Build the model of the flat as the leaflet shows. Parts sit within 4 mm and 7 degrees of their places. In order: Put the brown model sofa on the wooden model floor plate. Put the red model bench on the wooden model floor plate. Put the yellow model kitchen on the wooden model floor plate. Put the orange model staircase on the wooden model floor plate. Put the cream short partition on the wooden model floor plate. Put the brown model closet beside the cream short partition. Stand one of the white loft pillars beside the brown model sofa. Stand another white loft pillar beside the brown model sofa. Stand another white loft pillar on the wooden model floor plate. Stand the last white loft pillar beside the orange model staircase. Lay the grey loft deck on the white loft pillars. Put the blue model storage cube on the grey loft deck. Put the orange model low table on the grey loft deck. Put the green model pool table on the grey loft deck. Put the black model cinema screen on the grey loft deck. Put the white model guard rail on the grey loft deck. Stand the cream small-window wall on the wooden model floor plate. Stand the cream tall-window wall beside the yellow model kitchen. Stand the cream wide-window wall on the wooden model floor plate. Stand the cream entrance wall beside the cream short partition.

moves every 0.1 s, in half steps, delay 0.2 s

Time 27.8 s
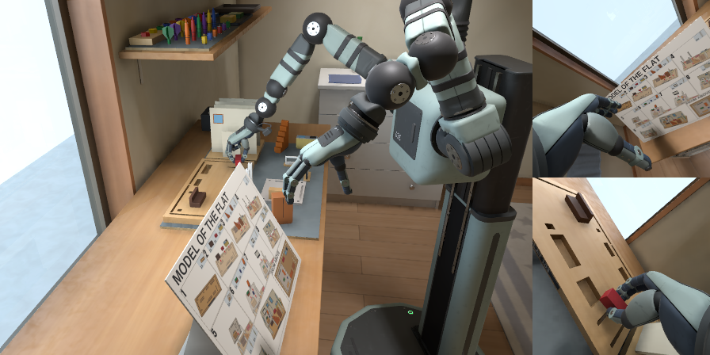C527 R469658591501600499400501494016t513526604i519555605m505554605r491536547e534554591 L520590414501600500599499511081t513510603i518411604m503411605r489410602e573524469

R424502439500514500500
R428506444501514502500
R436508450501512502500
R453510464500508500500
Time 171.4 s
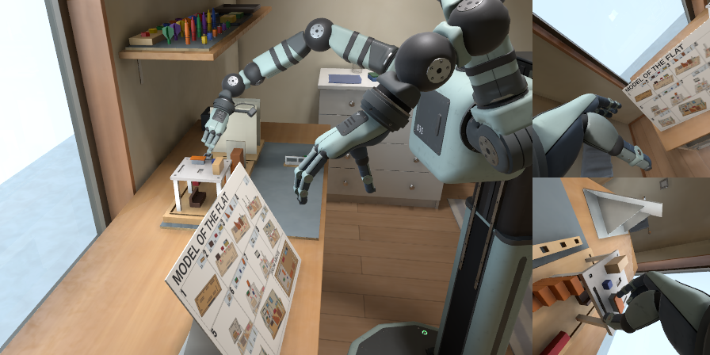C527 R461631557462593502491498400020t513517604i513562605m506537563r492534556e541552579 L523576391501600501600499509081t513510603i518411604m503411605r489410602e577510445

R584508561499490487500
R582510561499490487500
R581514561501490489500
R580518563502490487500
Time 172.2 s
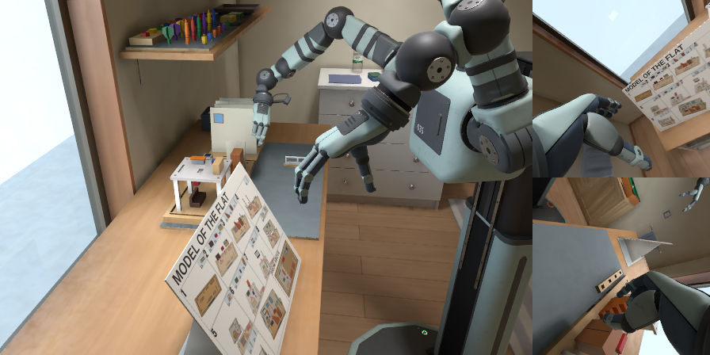C527 R496638585479598498506499400020t513517604i513562605m506537563r492534556e555548593 L523576391501600501600499509081t513510603i518411604m503411605r489410602e577510445

R571538565501494489500
R570540563503496489500
R570540563503496489500
R569540565502498490500
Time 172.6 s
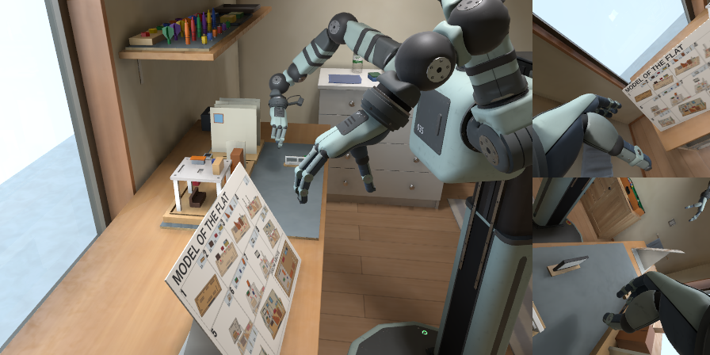C527 R512647600488599498510499401020t513517604i513562605m506537563r492534556e558554598 L523576391501600500600499509081t513510603i518411604m503411605r489410602e577510445

R569542565502498490500
R567542563502498490500
R563542559502498490500
R553538547502500490500
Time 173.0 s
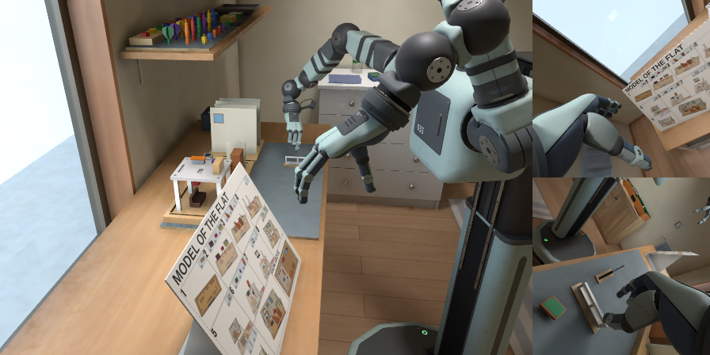C527 R526656614495600499512499401020t513517604i513562605m506537563r492534556e562563604 L523576391501600501600499509081t513510603i518411604m503411605r489410602e577510445

R538534533502500493500
R522524518
R511510506
hold
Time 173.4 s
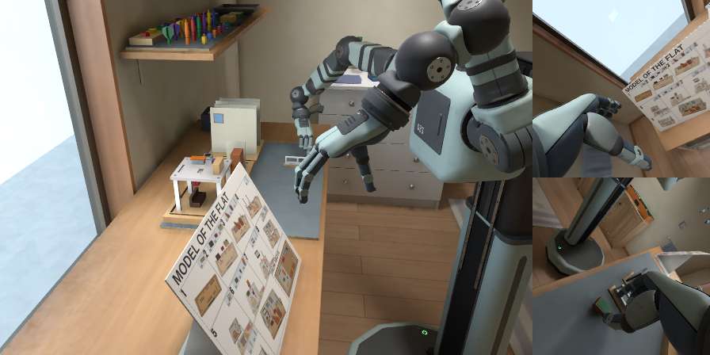C527 R535664623500600499512499401020t513517604i513562605m506537563r492534556e565572607 L523576391501600500600499509081t513510603i518411604m503411605r489410602e577510444

hold
hold
hold
R503506497
R503514497
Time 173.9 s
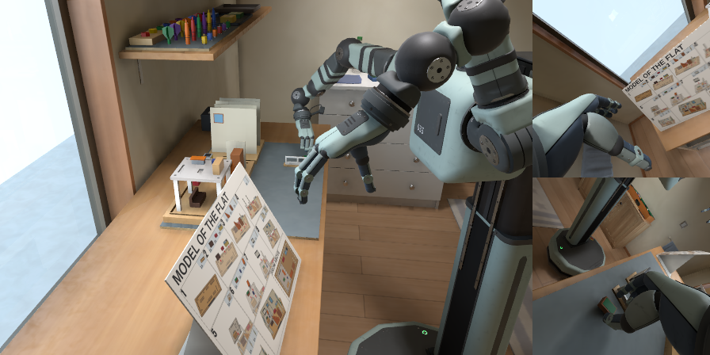C527 R535664623500600500512500401020t513517604i513562605m506537563r492534556e566572607 L523576391501600501600499509081t513510603i518411604m503411605r489410602e577510444

R503516497
R503514497t500503500i500498500
R503512497
R501508499t500507499i500494499m500500498r500500498
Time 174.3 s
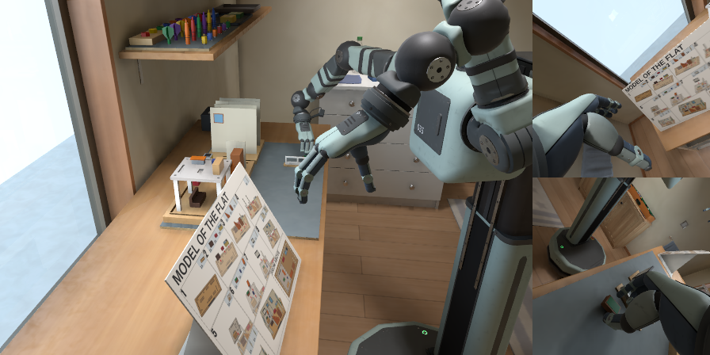C527 R535668622500600500512500401019t513517604i513562605m506537563r492534556e565575607 L523576391501600500600499509081t513510603i518411604m503411605r489410602e577510445

R501502499t500501500i500498500m499500500r500501500
Rt500503499i500496499m500499500r500500499
Rt500498500i500501500m500500501r500500501
Rt500502500i500498500
Rt500502501i500497501
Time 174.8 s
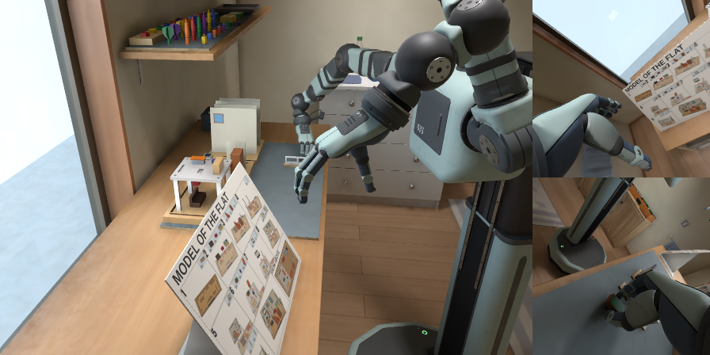C527 R535669623500600500512500401013t513522604i513558605m505537562r492534555e565577607 L523576391501600500600499509081t513510603i518411604m503411605r489410602e577510445

Rt500503500
Rt500504500i500496500
Rt500504500i500494500
Rt500504500i500494500
Rt500502499i500497499
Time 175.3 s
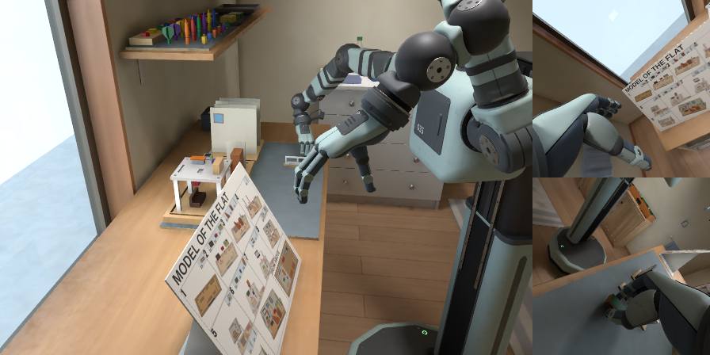C527 R535669622500600500512500401007t513525604i513553606m505537563r492534555e565576607 L523576391501600500600499509081t513510603i518411604m503411605r489410602e577510445

Rt500506498i501494497m500500497r500500498
hold
Rt500508498i501493498r500500497
Rm500500497
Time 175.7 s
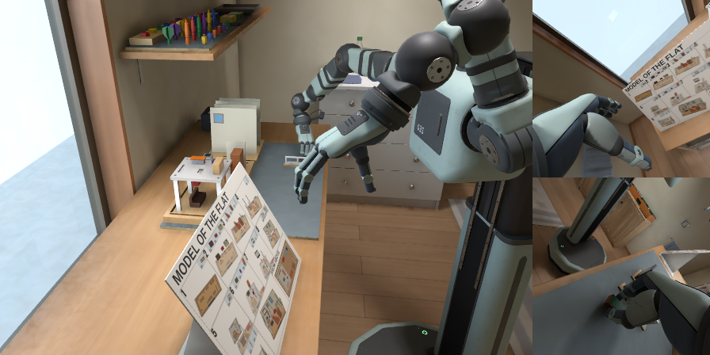C527 R535669622500600500512500401006t512525604i513552605m505537560r492534554e565576607 L523576391501600501600499509081t513510603i518411604m503411605r489410602e577510445

Rr500500498
Rt501507498m500500497r500500498
hold
Rm500500498r500501498
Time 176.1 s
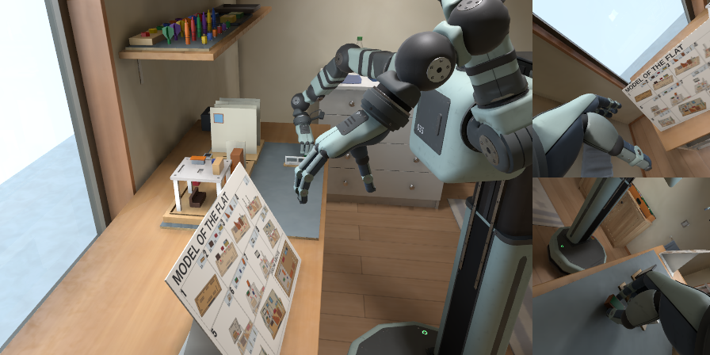C527 R535669622500600500512500401006t512526604i513552605m506537557r492534551e565576607 L523576391501600500600499509081t513510603i518411604m503411605r489410602e577510445

R503492497
R500486497
R489472488500508500500
R477456475500516500500
R459446457500526500500
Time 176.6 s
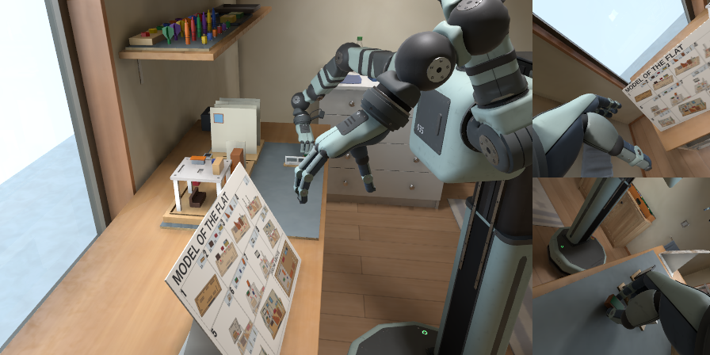C527 R535667622500600500511500401006t512526604i513552605m506537556r492535550e565574607 L523576391501600500600499509081t513510603i518411604m503411605r489410602e577510445

R442444444500536500500
R437446438500540500500e503436489
R434450438500542500500e505442488
R433452437500544500500
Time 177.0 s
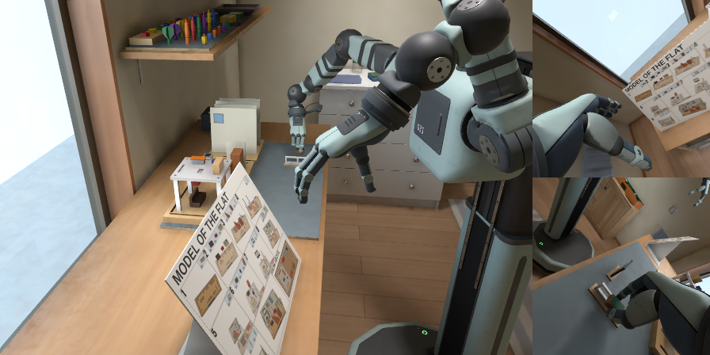C527 R524656613500600500489500401006t512526604i513552605m506537556r492535550e564560604 L523576391501600500600499509081t513510603i518411604m503411605r489410602e577510444

R431454435500544500500
R430456434500544500500
R432458432500544500500
R432458432499544501500
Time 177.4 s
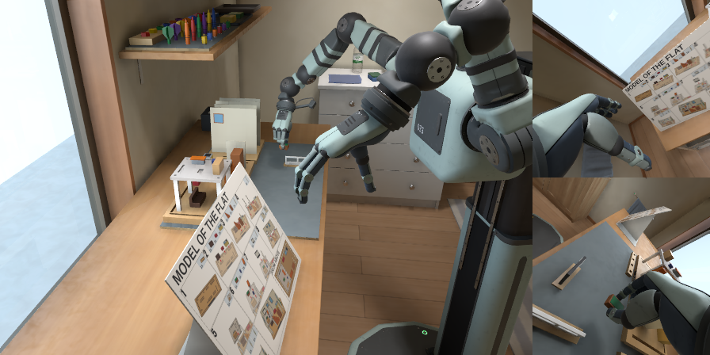C527 R509647599501600500457500410006t512526604i513552605m506537556r492535550e564550601 L523576391501600500600499509081t513510603i518411604m503411605r489410602e577510445

R432460432500544503500
R432462432501544501500
R433464431500544500500
R430466428500544500500
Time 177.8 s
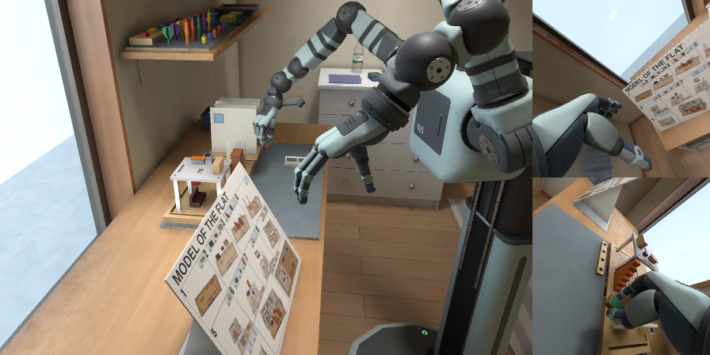C527 R494638585500600500430500429006t512526604i513552605m506537556r492535550e561542595 L523576391501600500600499509081t513510603i518411604m503411605r489410602e577510445

R432470430500544500500
R432472427500544500500
R432474424500544500500
R432478424500546500500
